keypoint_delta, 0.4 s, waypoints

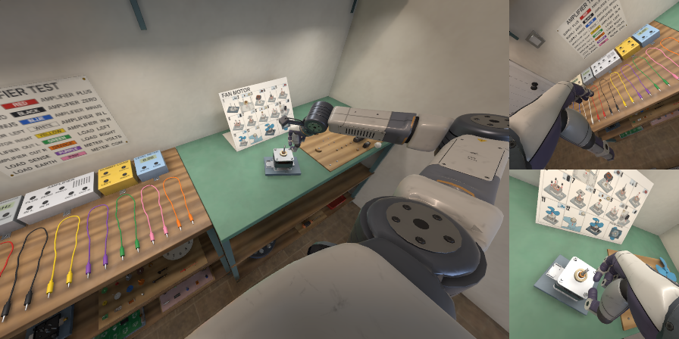R 155 464 560, -9 99 -5, -7 4 100, 4, tips 18 33 106, 18 61 108, 6 44 75, -10 41 66, -21 39 60. L -518 226 -49, 0 100 0, 59 0 -81, 96, tips 15 12 123, 21 -106 124, 4 -106 125, -13 -107 122, -28 -104 102. Base. Camera 612, 0 73 69, 100 0 0

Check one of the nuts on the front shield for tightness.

R482496506527501496496500482t500500501i500500500m500500500r499500500l501500500 L500500500 B500500500
